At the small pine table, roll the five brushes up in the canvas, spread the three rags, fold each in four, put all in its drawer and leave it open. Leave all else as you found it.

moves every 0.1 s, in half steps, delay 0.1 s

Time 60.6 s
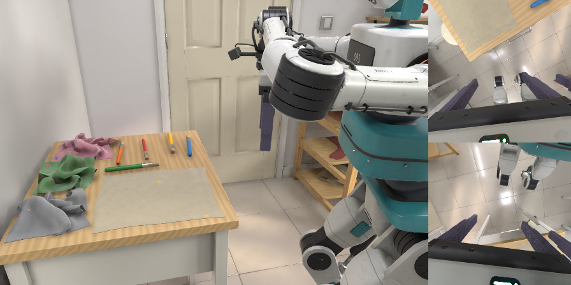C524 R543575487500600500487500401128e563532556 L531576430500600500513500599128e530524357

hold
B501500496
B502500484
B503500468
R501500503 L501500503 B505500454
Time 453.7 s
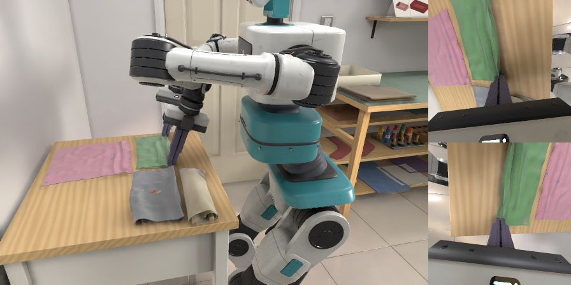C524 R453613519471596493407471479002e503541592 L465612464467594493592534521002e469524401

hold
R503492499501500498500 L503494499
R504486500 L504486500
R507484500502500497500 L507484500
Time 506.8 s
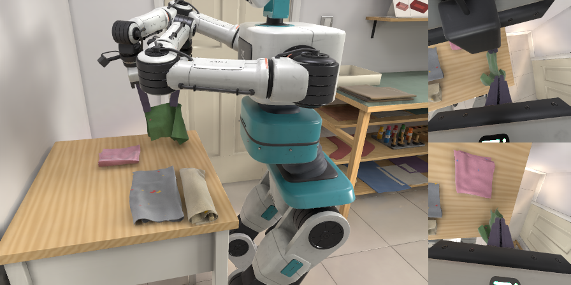C524 R443581500510595531474472593002e468509547 L464577504482595527483470594002e470530413

R509502485488504481500 L505486484488498497500e504472509
R511504486488504481500 L505486484488498497500e504476512
R514504485487504478500 L505484484488500497500e504484509
R514504485488506477500 L503484483487500499500
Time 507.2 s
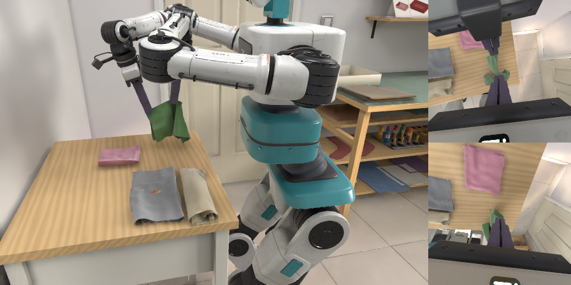C524 R445581497523595523474484595002e466512546 L465574501483597518481479596002e471524416

R514506485490506478500 L506488483487498499500
R512506488491506480500 L504488486489498498500e506472506
R508506491492506486500 L502490489492498498500e506468501
R504504493496504491500 L502492492e504476500
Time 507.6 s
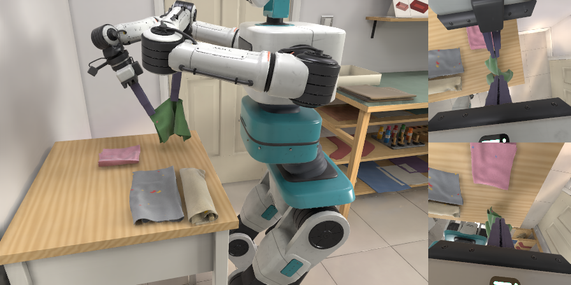C524 R448582493542590513477497597002e465517545 L466571497484598508480489597002e472520418

R502502497 L502496497498500499500
hold
R500502500499500502500 L502498501
hold
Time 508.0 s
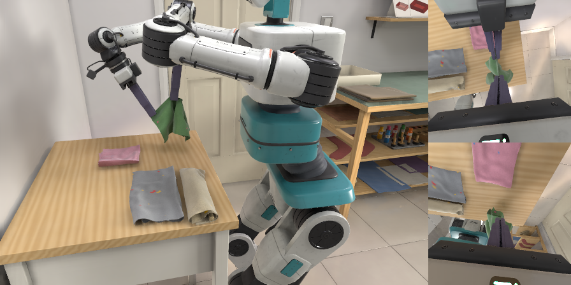C524 R449582492546588511478500598002e464518544 L466570496485599506480491597002e472517418

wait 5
L500498500500500500515
L500498500500500500505
L500498500500500500512
hold
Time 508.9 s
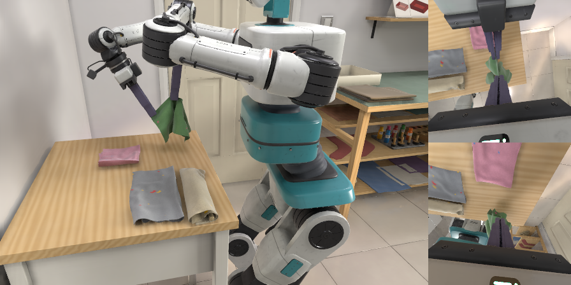C524 R449582492546588510478500598002e464518544 L466570496485599506480491597002e472517418

L502496501500500500518
L500496500
L499496497499500502504
L501494494502502501500
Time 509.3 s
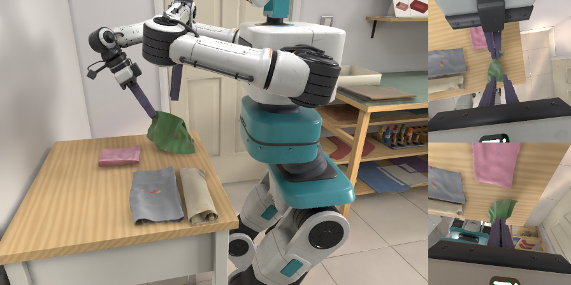C524 R449583492546588510478500598002e464518545 L466569496485599506480491597020e472517418

L503492488504504500503
L504490479507508500500
R500496500 L506488471510512499500
R500490500 L507486465512514500500
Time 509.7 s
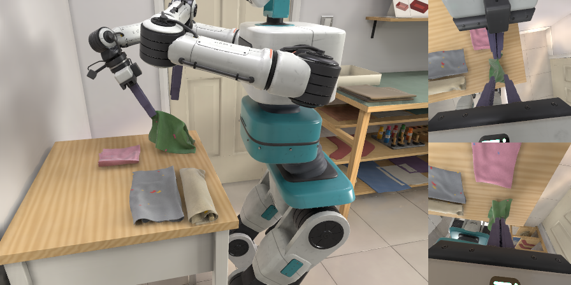C524 R449583492546588510478500598002e464518545 L467568494484598509482489598026e471517414

R500484500e502484497 L509486461513516501504
R500478500e503476495 L508488463515518502500
R500476500e505474496 L508490463514518504500
R500478500 L507492469512516503500
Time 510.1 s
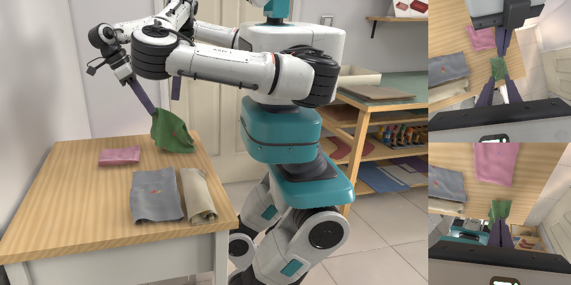C524 R449579493546588510478500598002e465515544 L468565485485596522495477597030e470520399

R500480500 L504498474511516505504
R501480498496498500500 L502500478510516506500
R501480498493496500500 L505502477510516506500
R503480499493494500500 L505500477510516506500
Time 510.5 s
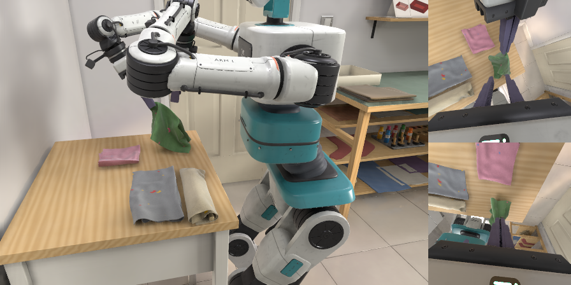C524 R449575493546588510478500598002e466512544 L470564480485593532507469595034e471525386

R502480497490494501500 L503502476510516506505
R502480497487492502500 L502502478512518507500
R502480497486490501500 L502500478511518509500
R502478497485490502500 L500502477510518511500
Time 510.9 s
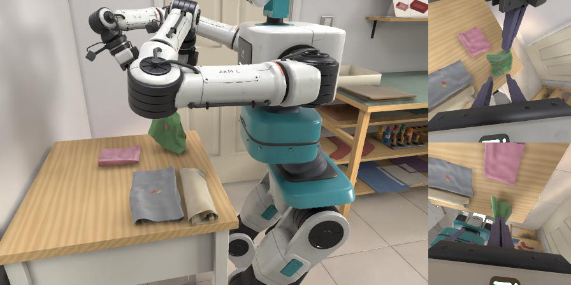C524 R449571492544589506474507596002e467511547 L470564475484590542521462590039e474531375

R504478498482488503500 L499502478512518512505
R505478496479486504500 L499502478512518512500
R505478496479486504500 L500502477512518512500
R505478496478484505500 L500502477512518514500
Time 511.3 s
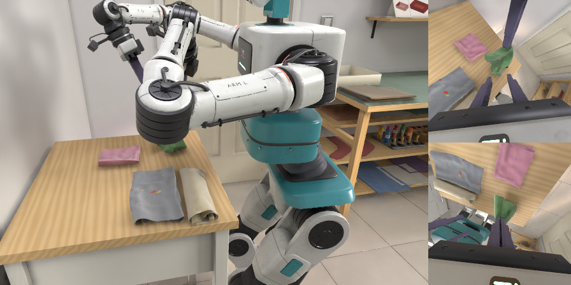C524 R450565491542591497464520591002e469510552 L470564469483583553538456581044e479537364

R506478494475484506500 L499502478512520514505
R504478493474482508500 L499502478511518516500
R503478495474480508500 L497502477511518516503
R506478494476480509500 L496502479511518516500
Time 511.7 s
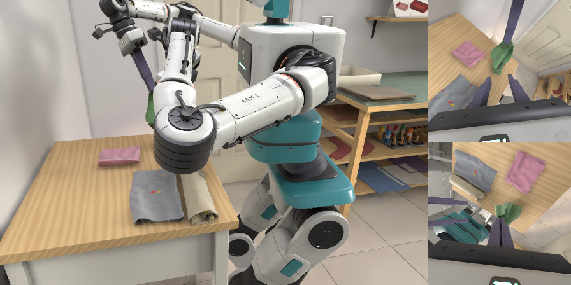C524 R451560490538591485451534581002e471511558 L470565464482576563555454570049e488544353

R506478494475480511500 L496502479511516516500
R506478494472480511500 L496502479510516518500
R506478494471480513500 L498502480510516518504
R506480494473478514500 L498502480510516518500
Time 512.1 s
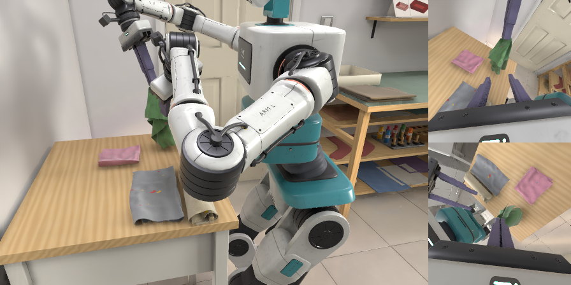C524 R452555489534590473437543564002e474513564 L469565459482568571569457558052e498549344

R506480494475478515500 L496502479512514519503
R504480493475478515500 L495504481512512519500
R504480493474478517500 L497504482509512520500
R506482494474478517500e519508526 L496502484507512519500
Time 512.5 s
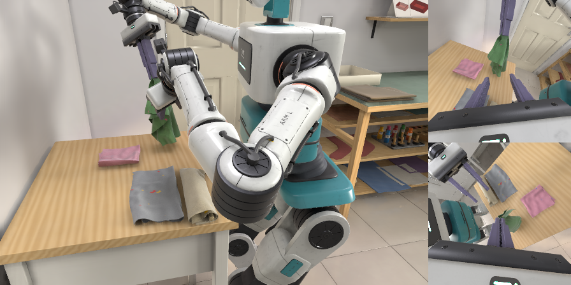C524 R453551487529587460422546543002e478516570 L469566455481558579580463547059e510552337

R506482494475478518500 L496502484509512520504
R506480494474480519500 L496502484509512520500
R506482494476480520500 L496502484509510517500
R505484496479480520500 L495502485509508517500
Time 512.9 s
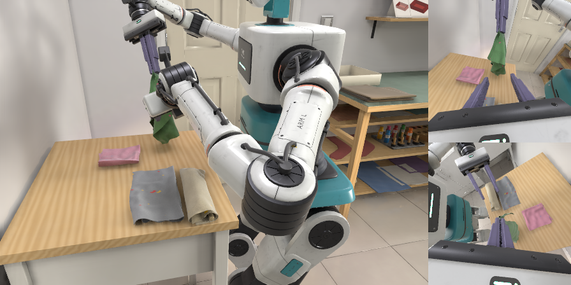C524 R455547486525582448411540521002e482519576 L468566451480550584589473537063e520553333

R503484495480482518500 L496502484509508517503
R504486493480482518500 L497502486507508516500
R506486494480482518500 L497502489507508516500
R505488496480484518500 L497502489505506515500e521494492
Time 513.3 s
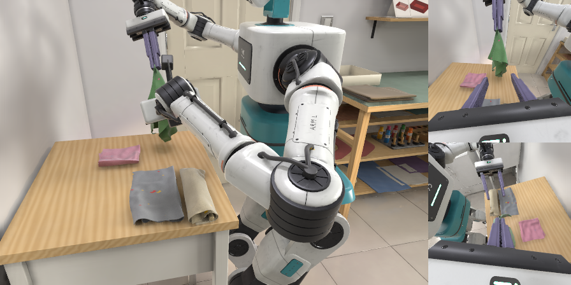C524 R455544485521577439405530504002e485522579 L467566448480543588594482530066e527554331

R504488498482486517500 L497502489506504513503
R505490496485488517500 L496500491506504513500
R503490495486488515500 L496502491504504512500
R502490497487488513500 L498500492504504509500
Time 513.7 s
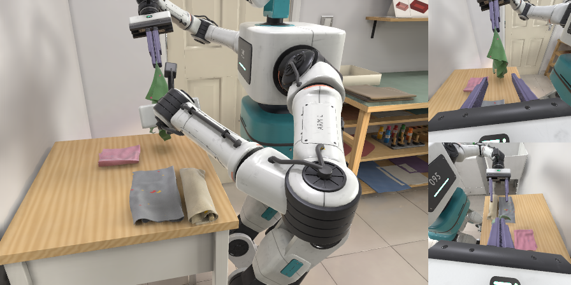C524 R456541484518570431402514488002e488525583 L466567446479536591596492525069e531553330

R501492498490490513500 L497502493504504509500
R502494497492494509500 L499502495502502508500
R502496497493496508500 L500500496501502505504
R503496499494496506500
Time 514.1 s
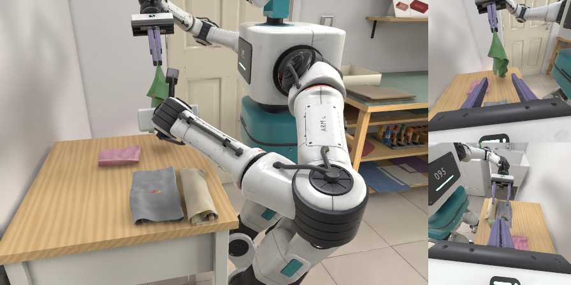C524 R457539483517566427402504480002e490527584 L466567444479532592597499523069e533554329

L498500499502500501500
R500500500499498502500 L498500499502500501497
hold
hold
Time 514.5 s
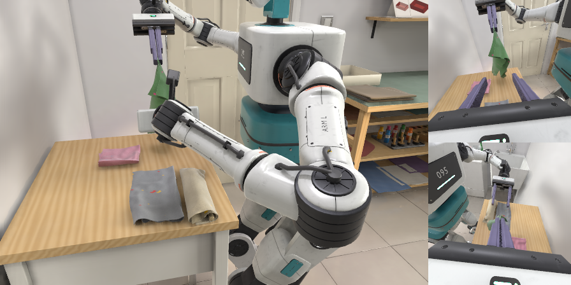C524 R457538483517564425402500478002e491528585 L466567444479531593598500522073e534554329

hold
hold
hold
hold
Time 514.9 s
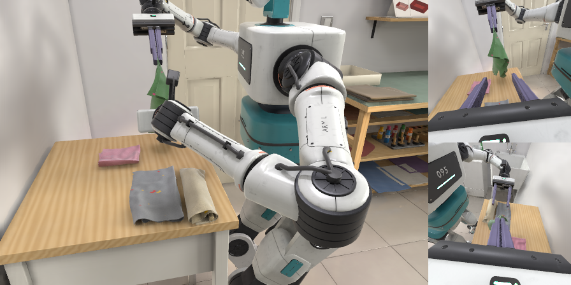C524 R457538483517564425402500478002e491528585 L466567444479531593598500522070e534554329

hold
hold
hold
L494496506500508500504
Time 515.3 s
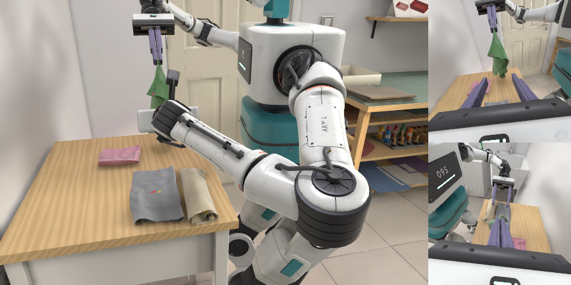C524 R457538483517564425402500478002e491528585 L466567444479531593598500522070e534554329

L488492512502518501500
L480488514504524500500
L476486516506526501500
L478484517506526501500
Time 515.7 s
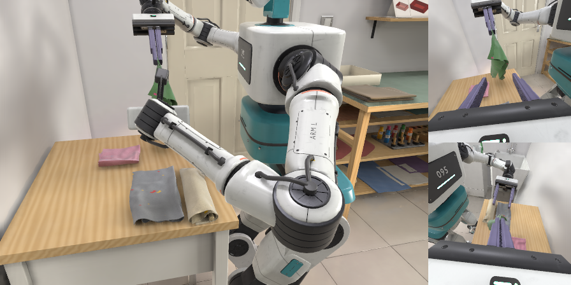C524 R457538483517564425402500478002e490528585 L463565445490529595599500510074e526560333

L481486516504524500500
L481486516504522500500
L481486516504522500504
L481486516504524498500
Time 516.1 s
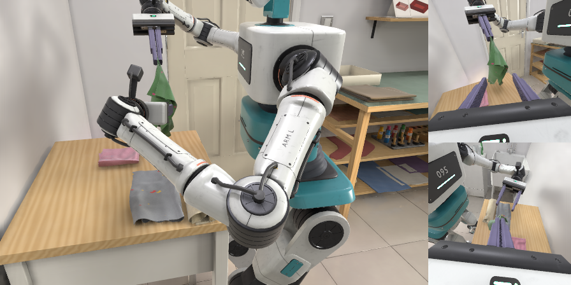C524 R457538483517564425402500478002e490528585 L459562449508525596600500491074e512567343

L481488516504524498500
L481486516504522500500
L480486514504522500500
L477486514504526498500e439480554
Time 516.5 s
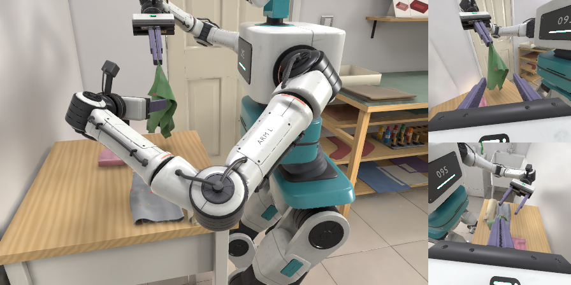C524 R457539483517564425402500478002e490528585 L455559452524522594597500475078e498568353

L477484514504528498500
L481486516503524499500
L486490519503518499500
L495496523
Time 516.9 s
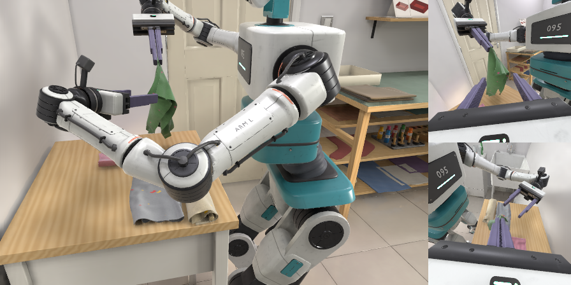C524 R457539483517564425402500478002e490528585 L450556456545518587589500454078e485563366

L506502529
L516506535
L520508540500500500500
L523508540
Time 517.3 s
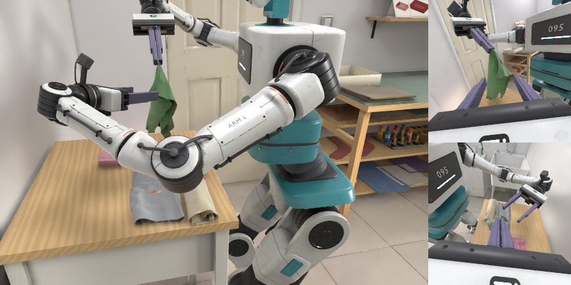C524 R457538483517564425402500478002e490528585 L451556462548518586587500451078e483564371

L525508536
L521508527
L515504518
L506502509
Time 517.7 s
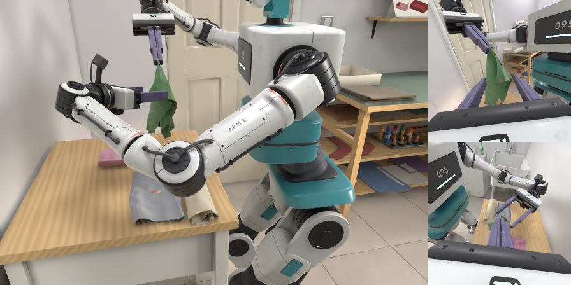C524 R457538483517564425402500478002e490528585 L455557469549518586587500451078e484567373

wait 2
L500500500
L500500500500500500492
hold
L501500498
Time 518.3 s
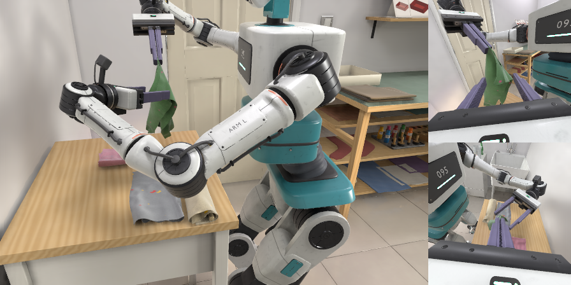C524 R457538483517564425402500478002e490528585 L457558471549517586587500451078e484567373

hold
L500500500500500500484
L503500499
L503500499500500500486
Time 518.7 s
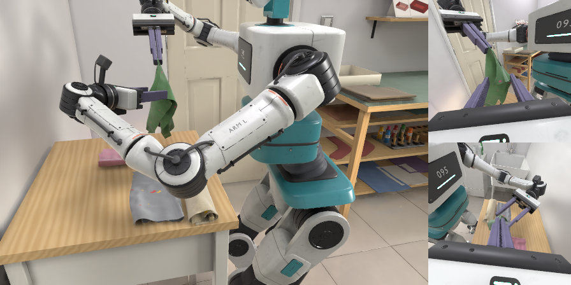C524 R457538483517564425402500478002e490528585 L457558471549517586587500451059e484567373

L504500498
L504500498500500500492
hold
L501500498500500500492
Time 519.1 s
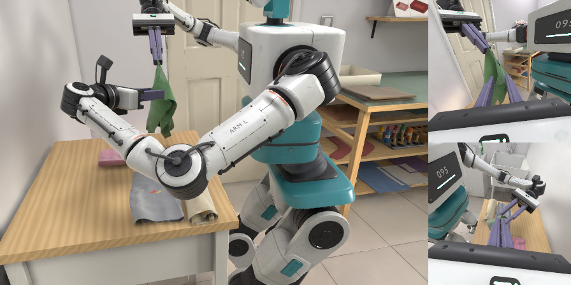C524 R457538483517564425402500478002e490528585 L457558470548517586587500451032e484568372

hold
L503500499500500500492
L503500499
hold
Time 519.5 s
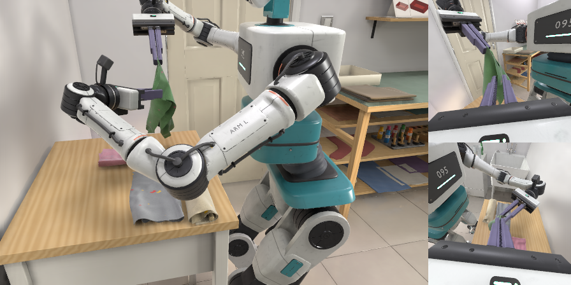C524 R457538483517564425402500478002e490528585 L458558470548517586587500451016e485568372

L501502498
L501502498500500500496
Le500494496
hold
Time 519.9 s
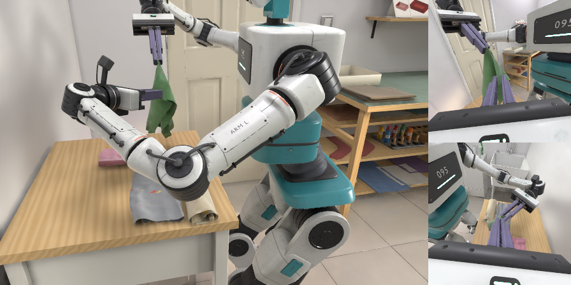C524 R457538483517564425402500478002e490528585 L458558470548517586587500451012e485568372

R500500500
L500500500500500500497
hold
L503500499500500500504
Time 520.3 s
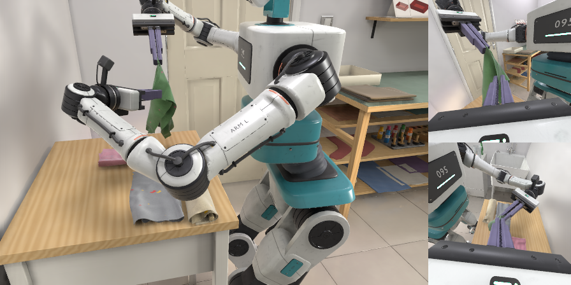C524 R457538483517564425402500478002e491527585 L458558470548517586587500451007e485567371

hold
L500500500
hold
hold
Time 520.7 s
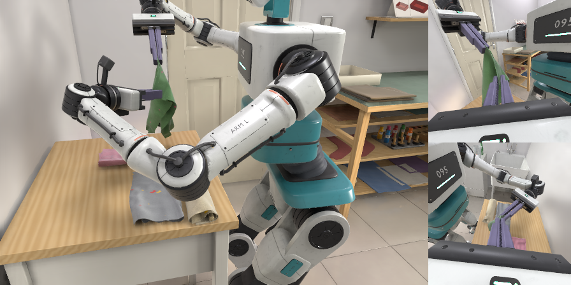C524 R457538483517564425402500478002e491527585 L458558470548517586587500451011e485567371

hold
hold
L503500499500496500500
L504500500500490500497
L505500499500484500508
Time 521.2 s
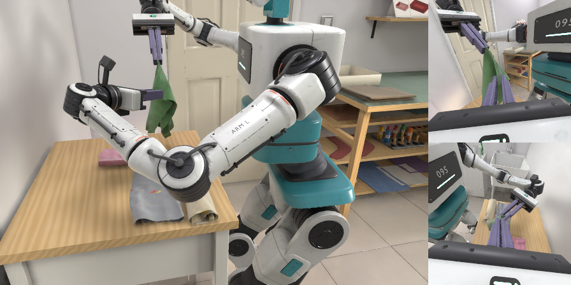C524 R457538483517564425402500478002e491527585 L459558470546518587588500453011e486568370

L508500498500480500500
L509500496500480500500
L509500496500480500500
L508500498500484500500
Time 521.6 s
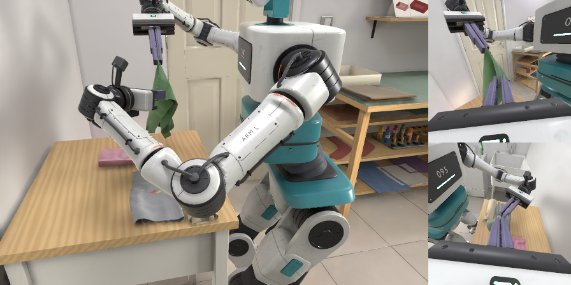C524 R457538483517564425402500478002e491527585 L460558469533518593594500466009e492570363

L505500499501488498500
hold
hold
hold
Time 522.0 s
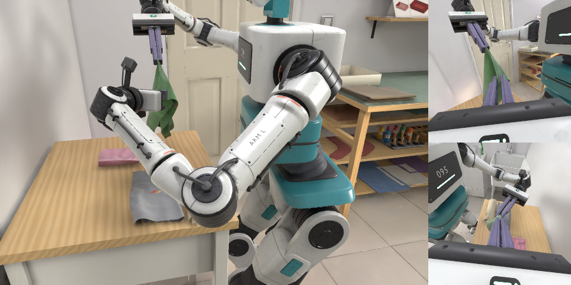C524 R457538483517564425402500478002e491527585 L461558469526518595596500474009e497572358

L504500500500498500500
L507500500499494502500
L508500498499488502500
L511500497498486499500
